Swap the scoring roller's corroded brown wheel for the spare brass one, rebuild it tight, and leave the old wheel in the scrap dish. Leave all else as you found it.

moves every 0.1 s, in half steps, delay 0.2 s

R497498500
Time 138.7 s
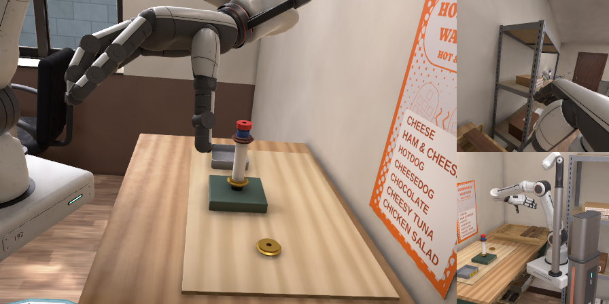C523 R478537362482577439413458474136t521485675i530648677m506649678r482650673l460647646e416482425

hold
Ri501500500m501500500r500485502l500497502
Ri503500500m502500500r501441491l502469509
Rm503500500r502417458l509424494
Ri502501500r503433425l510415454
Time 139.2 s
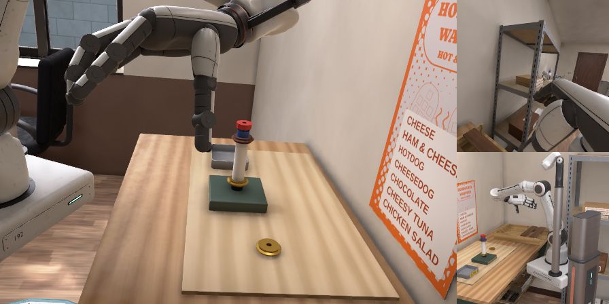C523 R478537362482577439413458474136t521485675i531648677m507649678r482623674l461636651e416482425

Rr502471437l506449436
Ri501500500l501487453
Rl500502483
Ri500499500r501500497l501502492
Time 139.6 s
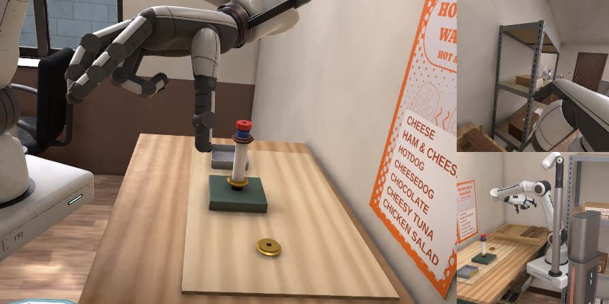C523 R478537362482577439413458474136t521484675i533648677m509649678r485557597l469554593e416482425

R499500499501498501500t500506502i500494501m500494500
R500500503503496503500t500511501i500490500m500488500
R502498504506494505500t500511501i501494499m500488500
R503498506509490505500t500511500m500488500
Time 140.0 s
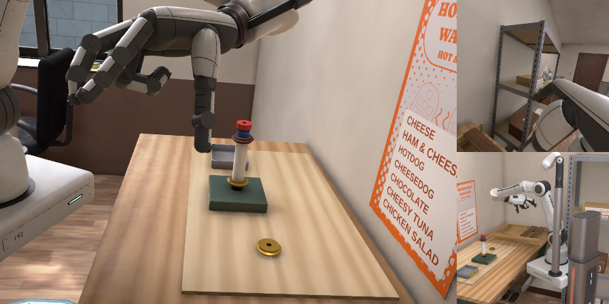C523 R478537362481577439414458472128t522491677i533638680m509643678r486557594l470556585e416482425

R506498511513486509500t500511500i500494499m500488500
R509498517518480513500t500512500i500490500m500488500
R513500518519476515500t500511500i500490500m500488500
R513500518519474515500t500511500i500489500m500488500
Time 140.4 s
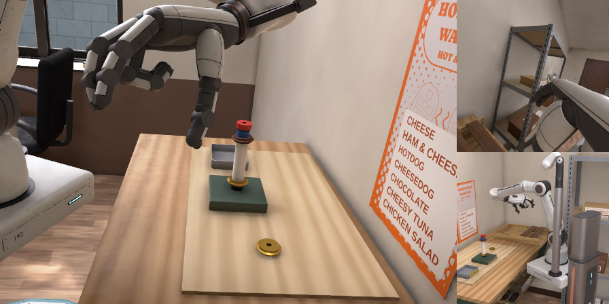C523 R480537365481582445421454459101t522505677i534629678m509626678r486557594l470556585e414482426

R514502521520474516500t500510500i500490500m500488500
R515502522520472516500t500509500i500489500m500488500
R517504523519472515500t500509500i500489500m500495500
R515504525519472512500t500508500i500495500m500496500
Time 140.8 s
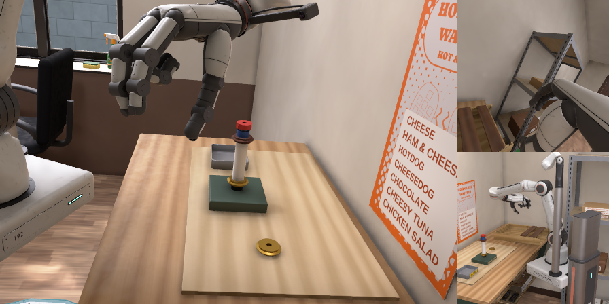C523 R484538370481587455438453437073t522518677i534615678m509611678r486557594l470556585e412481428

R517506526519472512500t500502500i500495500
R517508526519472512500t500503500
R518508528518470513500t500503499i500496499m500498499r499500499l500500499
R518508530519470512500t500511499i499493499m500494499r499500496l500500497
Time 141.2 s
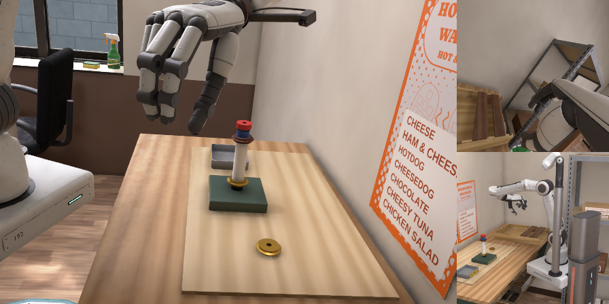C523 R488540377480591463458458420061t522525677i534607678m509607678r486557594l470556585e409480429

R517510532517470511500t500501500i500501500m501500500r500501500l500499500
R518510533516470509500i500502501m500502501r500500501l500500501
R518512536517470508500
R518512536517468508500t500498500i500501500m500501500r500500501
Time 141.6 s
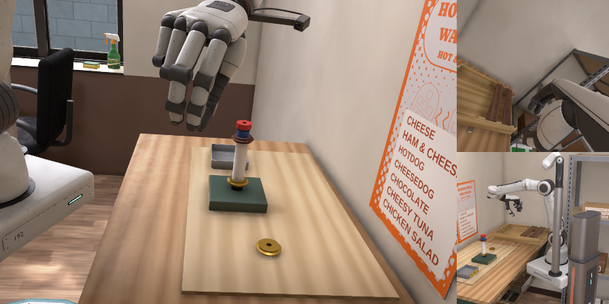C523 R493543384478593470482466408055t522529676i533605678m509605678r486557593l470555584e406479430

R517512538516468509500
R520512540517468508500
R520512543516468506500
R517512543516468506500
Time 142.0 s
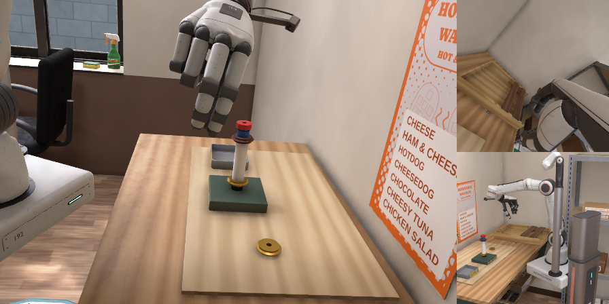C523 R498546393477594476508478403058t521527677i534606678m509606678r486557594l469556585e403478431

R517514546517466505500
R518514549516466504500
R518512552514466502500
R518512552514466502500
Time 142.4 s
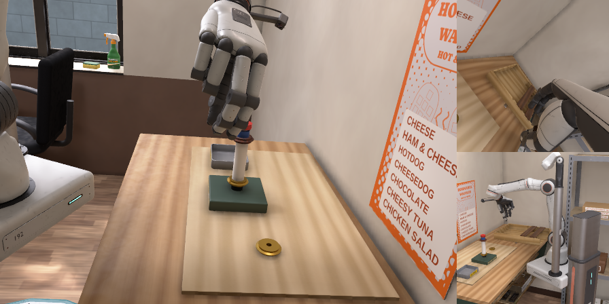C523 R502550404477595481533490406058t521527677i533606678m509606678r486557594l469556585e400478431

R518512554516466501500
R516512556514466499500
R514510559514466499500
R514508562515466498500
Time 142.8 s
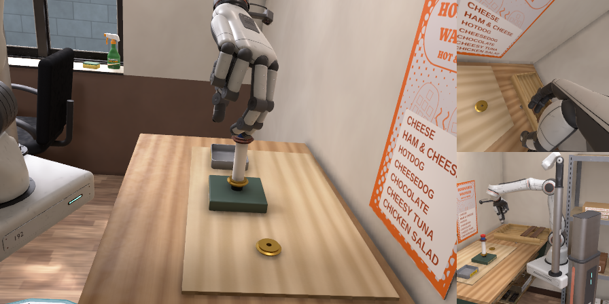C523 R507553416479597484557499418058t521527677i534606678m509606678r486557594l469556585e397477431

R515508563514466497500
R514506565513466495500
R513506566514466494500
R511504567514466494500
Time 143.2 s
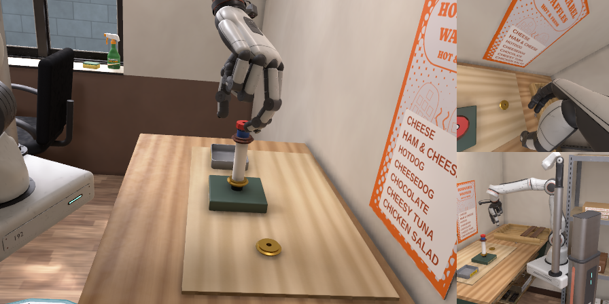C523 R511555431483598488577505436058t521527677i533606678m509606678r486557594l469556585e394477431

R511500567512466492500
R510498572514466491500
R507496572514466491500
R506494571514466488500
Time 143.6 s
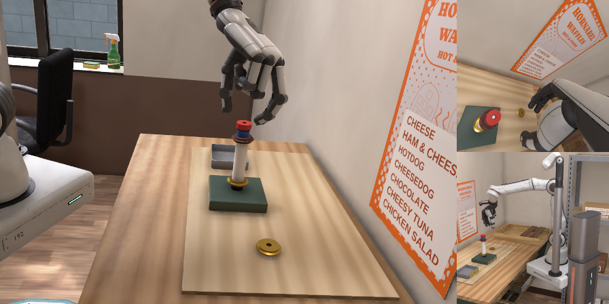C523 R515556447490599493591506459058t521527677i533606678m509606678r486557594l469556585e391476431

R505494559511474488500
R503494541508482491500
R501496525507488495500
R499496516506494497500
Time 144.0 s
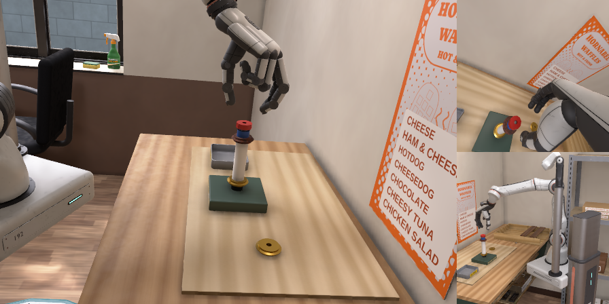C523 R517555461498600497598501479058t521527677i533606678m509606678r486557594l469556585e388476430

R499496507503496497500
R497498503
hold
R499498499501500499500
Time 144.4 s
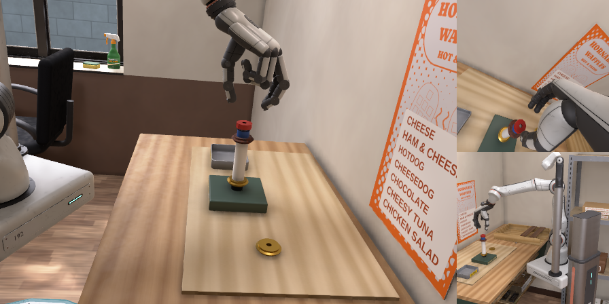C523 R517555464500600499599500483058t521527677i533606678m509606678r486557594l469556585e387476430

hold
hold
hold
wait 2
R497498497
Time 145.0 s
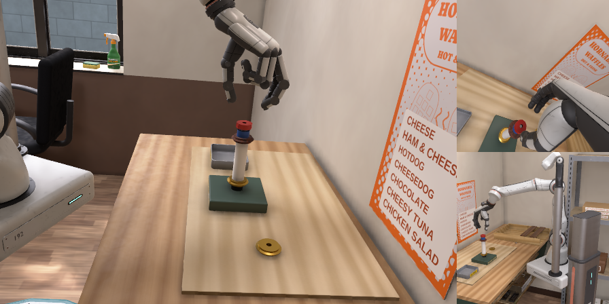C523 R517555464500600500599500483058t521527677i533606678m509606678r486557594l469556585e387476430

R496496496
hold
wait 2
R493520499t500503500i500496500m500497500
R489542500t500505500i500495500m500495500
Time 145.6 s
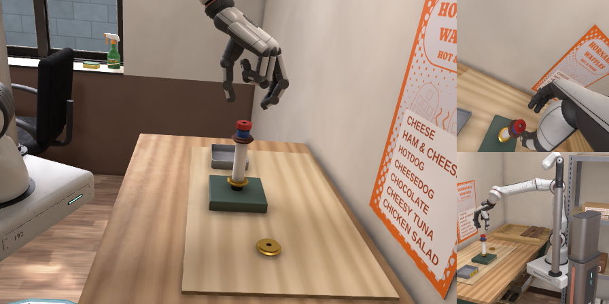C523 R517554463500600500599500483058t521527677i533606678m509606678r486557594l469556585e387476430

R490554499t500505500i500494500m500495500
R494552497t500504500i500494500m500495500
R497540497501500501500t500504500i500494500m500495500
R497522497i500494500m500495500
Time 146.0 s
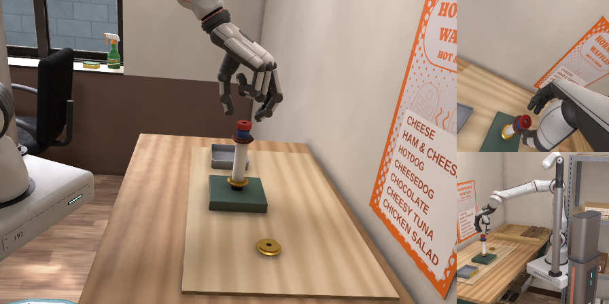C523 R515565464500600500599500483046t522532677i533599678m509600678r486557594l469556585e387476430

R497508497t500504500i500494500m500495500
Rt500504500i500494500m500495500
Rt500504500i500500499m500495500
Rt500504500m500501500
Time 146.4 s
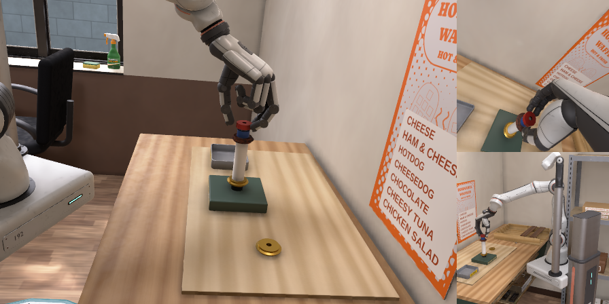C523 R515568464500600500599500483036t522537677i534594679m509595678r486557594l469556585e388476430

Rt499504500
Rt499504500
Rt500504500i500501500
Rt500504500
R499498499t501506498i499497499m500496498r500500499l501500499
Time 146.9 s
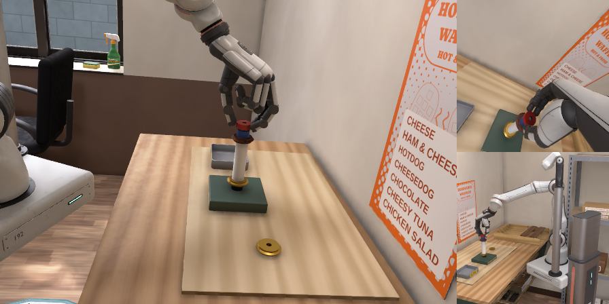C523 R515568464499600500599501483031t521543677i534596678m509596678r486557594l469556585e388476430

Rt502518495i498490498m499490497r500500496l501500496
Rt503529489i498485496m499484494
Rt503532488i498484496m499484494r500500496l501501496
Rt503533488i498484496m500484494r500500496l501501496
Rr500500496
Rt503533487i498483495m500483494r500501496l500501497
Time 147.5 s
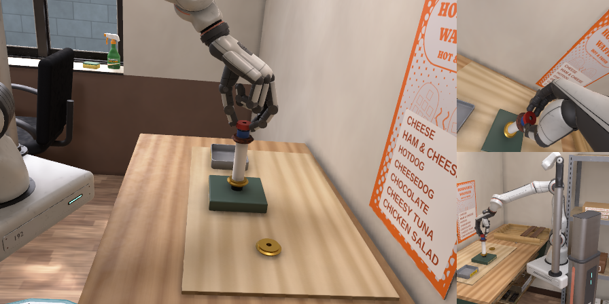C523 R515568464499600500599501483027t522545676i534594677m508594677r486557589l470556580e388476430

Rt503534487r500501496l500501497
R499498499500490500500t503535486m499483493r500501496l500501497
R499498499500474500500r499501496l500501497
R499498499503462500500
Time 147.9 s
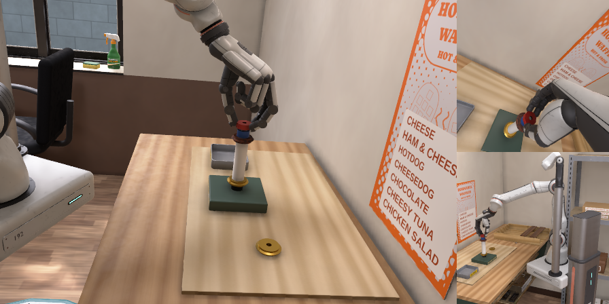C523 R515568464500600500599500484027t522545676i534593678m509593678r486557584l470558576e388476430

R499498499503458500500r499502498l500501498
R497498500501458499500
R497498500501456499500t497534487m500485494r500502499
R496498502501456501500
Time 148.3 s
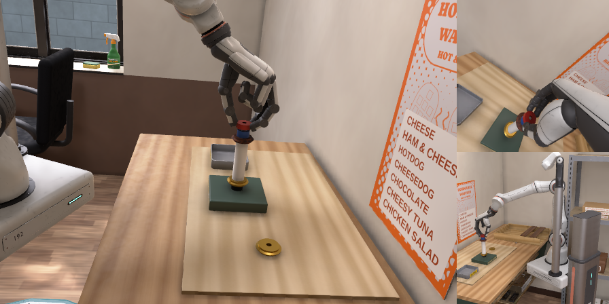C523 R515568463500600500599500512026t526546676i534594678m508592677r486559580l469559573e387476429

R496498502501456501500
R497496500503456500500
R497496500503456500500
R497496500503458500500m501482493r499501499
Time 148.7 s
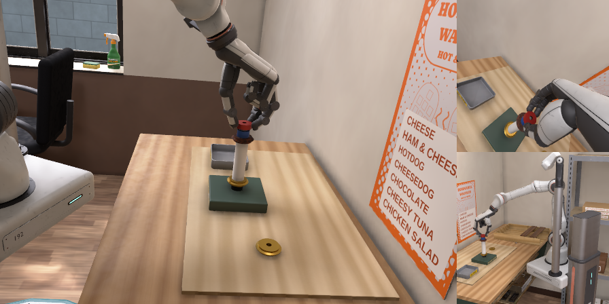C523 R515568463500600499590500543026t520546676i534593677m508594677r486560580l469559572e390476429

R497496500503470500500
hold
hold
R497496503t504531489i497486496m499483494
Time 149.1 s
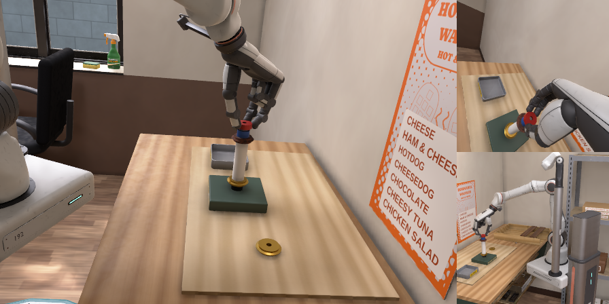C523 R515569463501600500576500565026t519546676i534592677m509594678r485561579l469559572e394477429

R499496504t502514496i499494498m500492497
Rt501500500i500501500m501500500
R500498503t501500500i500502500m501501500
R502500504t500500499i500502500m500502500
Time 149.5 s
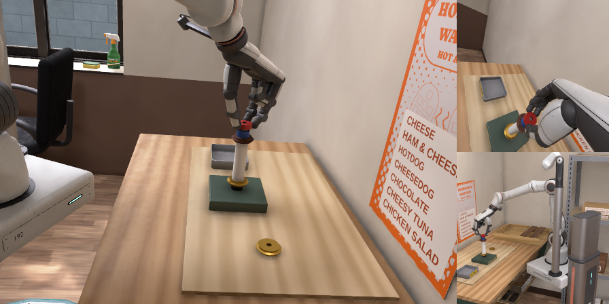C523 R515568463500600500576500565028t518543676i534592677m509594678r485561579l469559572e394477429

R510500504t501500499i500503500m500503500
R532502497t501500499i500504500m500504500
R554502495t502497499i500504500r500498506l501498505
R557502515t502501499m500501500r500498505l500498504
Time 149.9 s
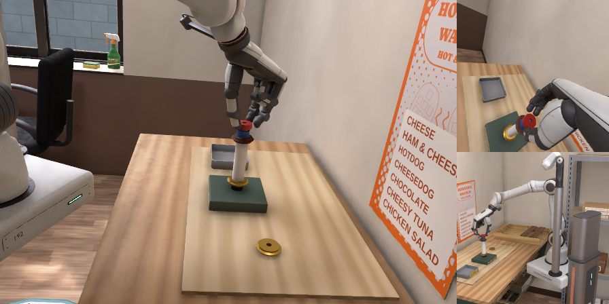C523 R519568464500600501576500565041t519534677i534595677m509598678r485561579l469559572e398477430

R544502538t504504499m500499500r501498509l500497508
R509500555t506507500i499500501l501499505
R477498555t508507500r500500505l501500504
R448498536t512503501r500500503l501500502
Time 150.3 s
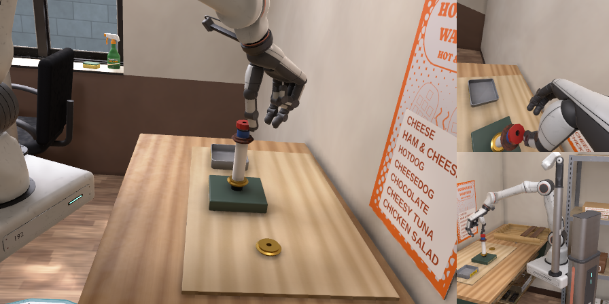C523 R528569470500600500576500565043t513534675i534598678m509598678r486558589l469556580e407479432

R435498506500502500500t512496502r500500503l500500502
R448500468t506494502l500500502
R471500446t501495501r500499502l501500502
R506500443t496497500
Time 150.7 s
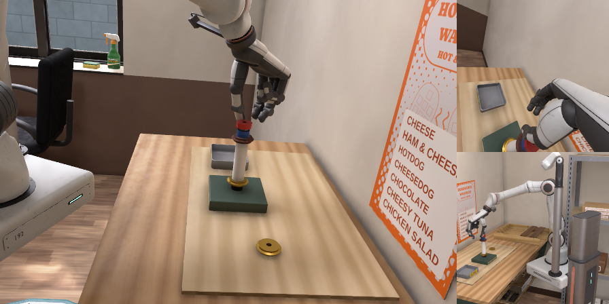C523 R518568472500600500576500565039t527538677i533598678m509598678r486558592l469556583e397477431

R535500453t493497500l501499501
R553500481t491500499
R556500510t491507499
R536500541t495512498
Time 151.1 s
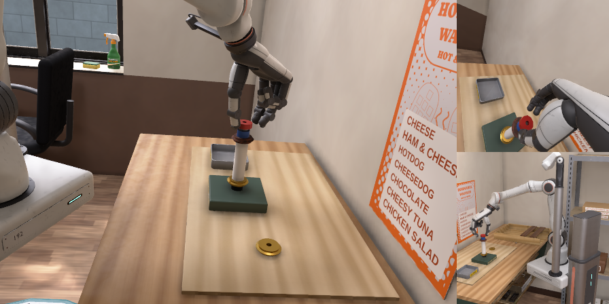C523 R523568464500600501576500565052t522525678i533598678m509598678r486557594l470555585e402478430

R507500558t500512499
R470498551t505510499
R445498531t509504500
R439498495t509497501
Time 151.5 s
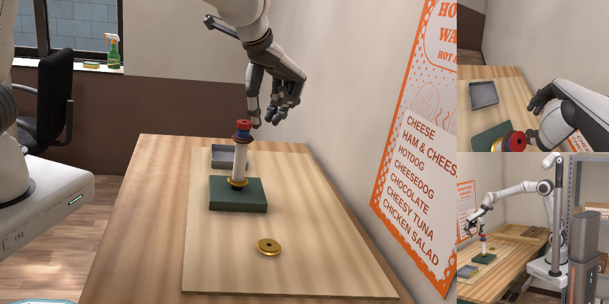C523 R526568473499600500576501566035t514542675i533598678m509598678r486557594l470555585e405479432

R450500462t506493502
R479500443t502489502
R510500442t498489502
R539502457t493491501
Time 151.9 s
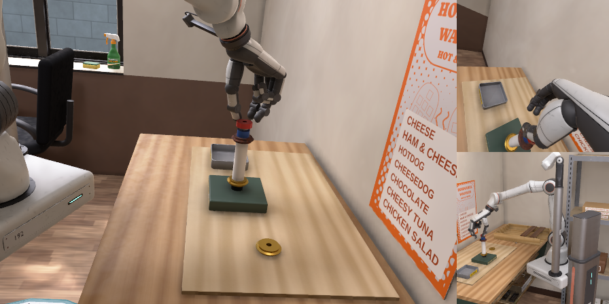C523 R516567469500600501576499565036t529541676i533598678m509598678r486557594l470555585e396477430

R557504482t490497500
R552502518t491505500
R534500545t495510499
R498498555t501512499
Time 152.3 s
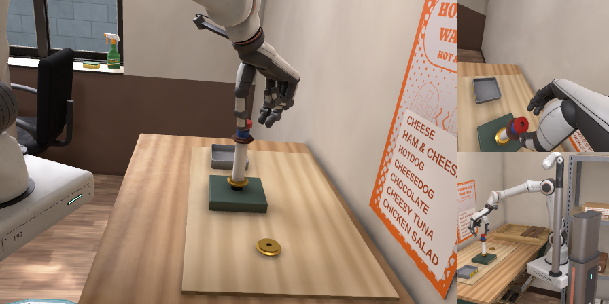C523 R526568465499600501576500565052t517524677i533598678m509598678r486557594l470555585e405479430

R467500548t505510499
R442498525t512506500
R435498494t513497502
R454500458t508491502
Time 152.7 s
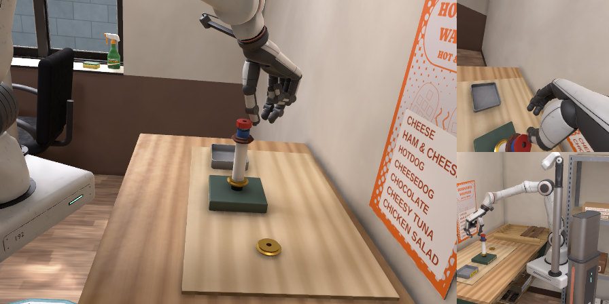C523 R522567475500600500575500566031t517545674i533598678m509598678r486557594l470555585e402478432

R483500438t503489502
R518502445t498490502
R545502460t493492501
R556502492t491499500
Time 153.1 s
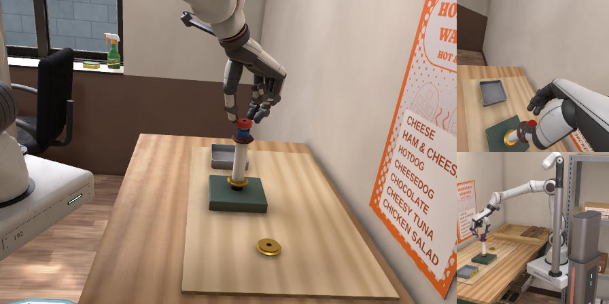C523 R518567466500600501576499565044t530532677i533598678m509598678r486557594l470555585e397477430

R551500525t492507499
R523500549t497512499
R492500558t502514499
R459498544t508511499
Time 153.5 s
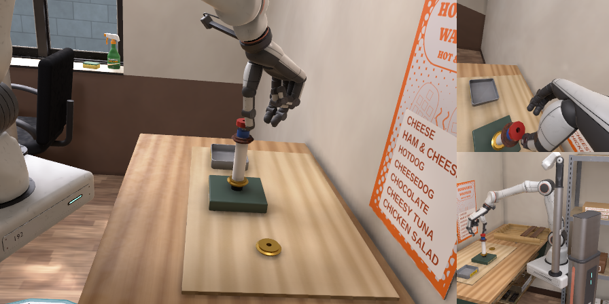C523 R528567468499600500576501565048t513528677i533598678m509598678r486557594l470555585e407479431

R437498521t514505500
R438498484t511495501
R458500454t506492502
R492500441t501490502
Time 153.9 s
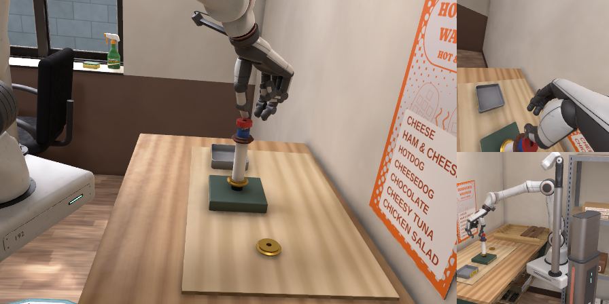C523 R518567473500600500576500565032t524544675i533598678m509598678r486557594l470555585e398477431

R523502445t498490502
R548502468t494493501
R559504498t492502500
R544504532t495507499
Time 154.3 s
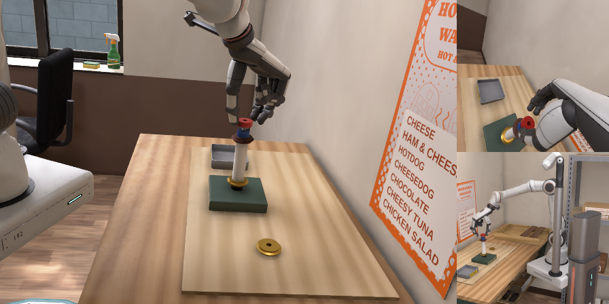C523 R521566464500600501576500565050t525526678i533598678m509598678r486557594l470555585e400478430

R518504554t500509499
R480502555t505509499
R452500540t507503500
R439498507t507497501
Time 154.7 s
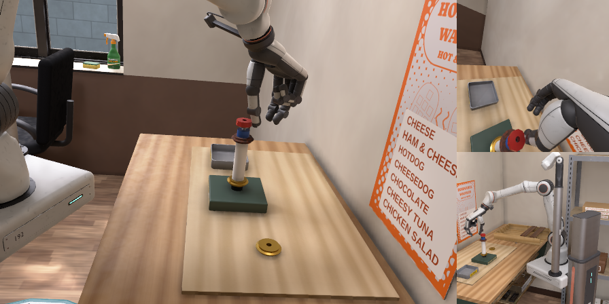C523 R527567472499600500576501566036t516540675i533598678m509598678r486557594l470555585e406479432

R444500473t504494502
R462498444t500494501
R482496431t498495501
R494498454t496497500
